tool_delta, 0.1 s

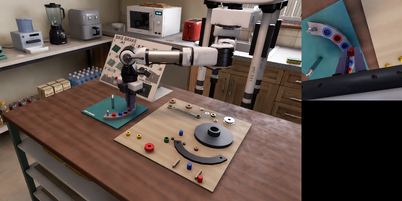R -77 472 850, 1 100 0, 71 -1 -71, 13. Base. Camera 536, 1 46 89, 100 -2 0

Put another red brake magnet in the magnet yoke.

R481488507500499499487 B500500500
